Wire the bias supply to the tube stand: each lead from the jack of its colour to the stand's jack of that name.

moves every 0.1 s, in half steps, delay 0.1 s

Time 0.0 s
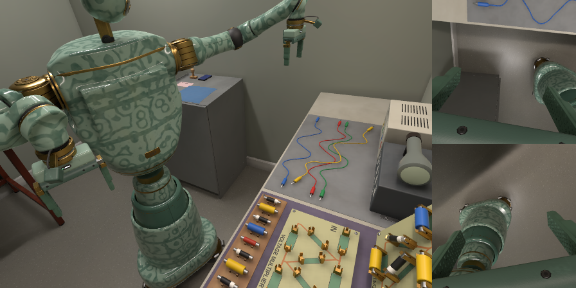C534 R412597355500600500420500440110e342553341 L575580521499600500436500424110e516555547

hold
R500494500 L499494502
R497482501e497468503 L499482502e499484502
R497464501e494444506 L497466501e499468502
R497450501498500499500e495434509 L497450501e501458503
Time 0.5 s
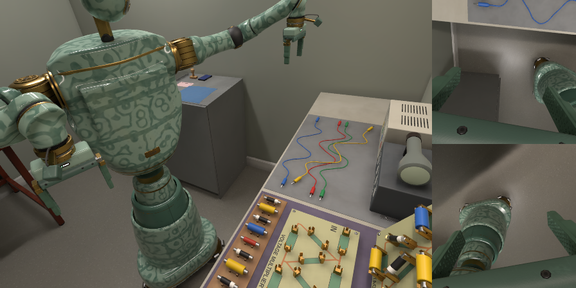C534 R412593355500600500420500440110e342547342 L575576521499600500436500424110e516552547

R499450502e497440508 L497450501e501456503
R500454500e497444508 L500454500e499456502
R500456500e497446508 L500456500e499456502
R500456500e497446508 L500454500e499456502
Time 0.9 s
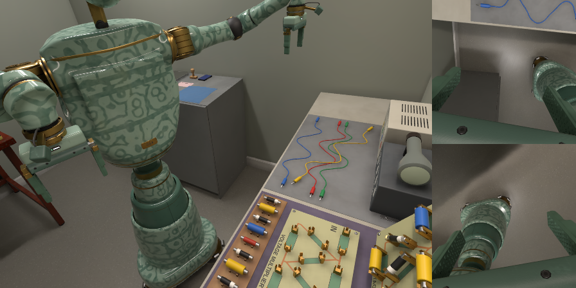C534 R412582355501600500420500439110e341535344 L575566521499600500436500424110e516542547

R498456499e497444508 L500454500e499454502
R500456500e497444508 L500454500e499454502
R500462500e498448506 L501460498e499454504
R501476498e499460504 L501474498e497466503
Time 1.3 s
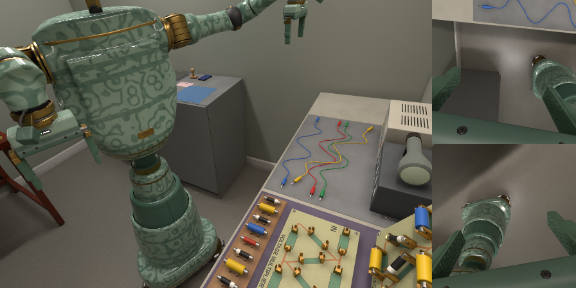C534 R412574355501600500420500440110e341523345 L575557521499600500436500424110e516532548

Re497478503
hold
L500500500
hold
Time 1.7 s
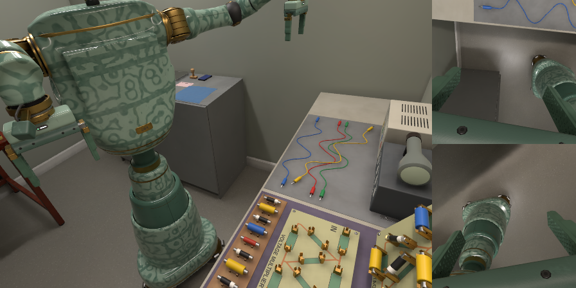C534 R412573355501600500420500440110e341520346 L575556521499600500436499424110e516530548

hold
R503502503498500499500 L491516495499502497500
R509508503497500497500 L483538488497504495500e484536511
R518518504495500496500 L475564475496504494500e476558515
R525522506495500496500 L465584461493504496500
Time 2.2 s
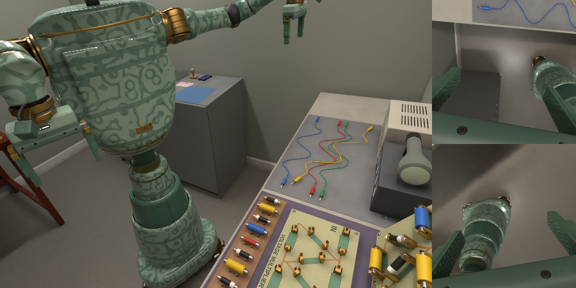C534 R413574355502600498420500440110e342521345 L573561519502600499434500425110e513537550

R527528507495500496500 L456596449493504496500
R527530507496500494500 L451598444495504496500
R525530506496500494500 L446594435495504496500
R527530507494500494500 L444588428494504494500
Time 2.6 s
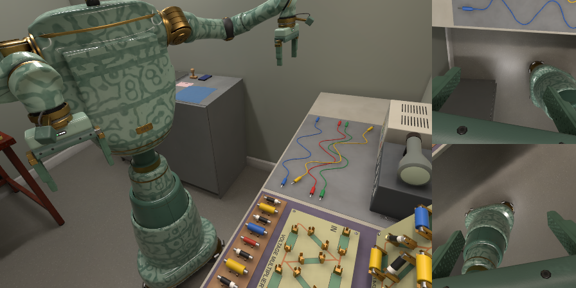C534 R419580357505600494420500440110e348525344 L563581508504600495432499427110e506549553

R526532504493500496500 L441582423494504494500e478548495
R525532506495500496500 L441576419493504496500e484544491
R525532506496500494500 L439568412493506496500e497526489
R525534506496500494500 L437562410493504496500
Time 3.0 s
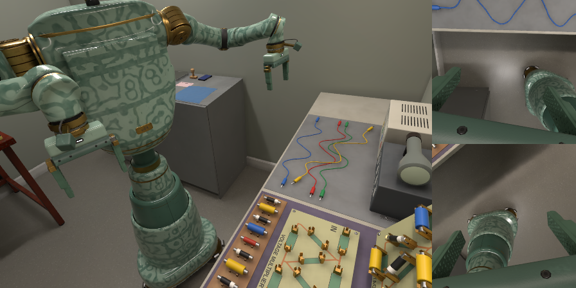C534 R425587358507599490420500440110e353529343 L551598491508599491430499429110e503557551

R523534506496500494500 L435556404495504496500
R523534506495500496500 L436550403495504496500e533506471
R522534505493500496500 L436542401493504496500e546500458
R522534505494500494500 L435538398493504496500e552506446
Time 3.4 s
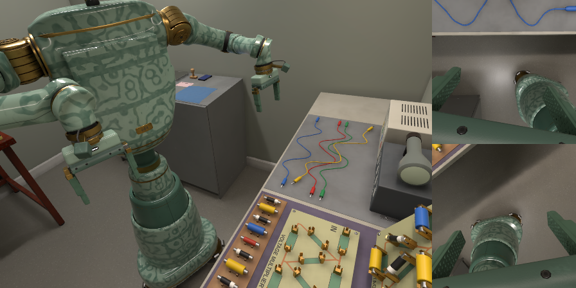C534 R430594359510599486420500440110e358533342 L537610471511599487427499431110e511558545

R522536505496500494500 L435532398493504496500e542532430
R522536505495500496500 L436528396493504496500e519572418
R522534505495500496500 L436522394495504496500e500594405
R519534506496500494500 L435518392495504496500e489596393
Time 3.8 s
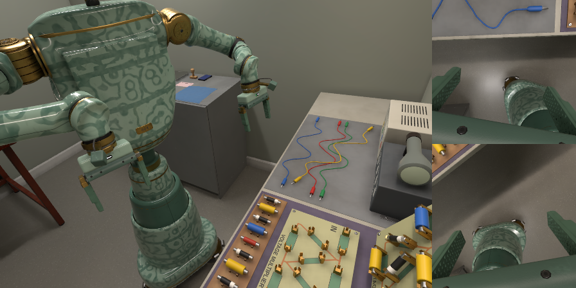C534 R434602359513598482420500440110e362539343 L524616449514598483425499434110e516570528

R520536504494498494500 L435514392493504496500e480586388
R520538504493498496500 L434512389493504496500e475576386
R519536506495500496500 L436506390495504496500e470560382
R519534506496500494500 L437502391495504496500
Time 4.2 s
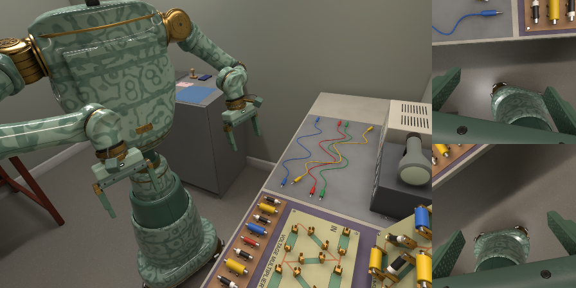C534 R439610360516596478420499439110e366545344 L510619426517596479423499436110e511586503

R517532506496500494500 L441500398493504496500
R514530503496500494500 L448498411494504494500
R511522504493500496500 L459496434494504494500
R507514504495500496500 L473496455495504496500
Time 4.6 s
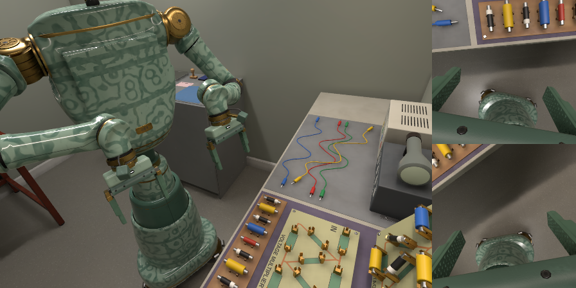C534 R442617361519595475420500440110e369550345 L498619405520595475421500439110e504592484

R504506501497500497500 L488498479
hold
L499500502498500499500
R499498502
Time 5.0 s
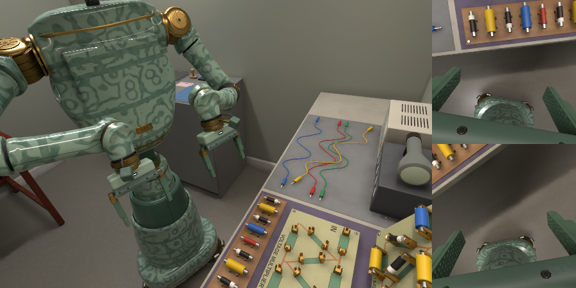C534 R443618361520594473420500440110e369551345 L496618401521594473420500440110e503592481

hold
hold
hold
B501502501
B503508504
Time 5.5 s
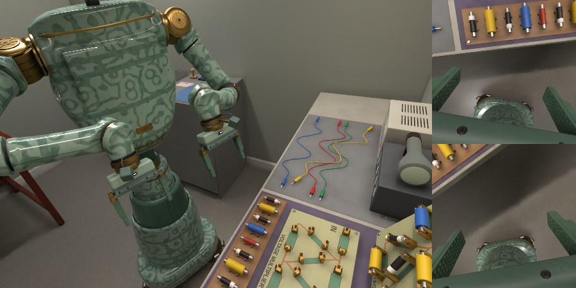C534 R443618361520594473420500440110e369551345 L496618401521594473420500440110e503592482

B506516507
B509525511
B512533516
B515541520
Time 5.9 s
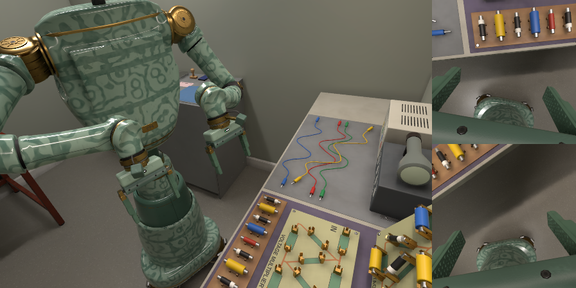C534 R453618364521594474422500438110e383551347 L505618406522594473422500438110e513592488

B517548522
B519554525
B521559527
B522563529
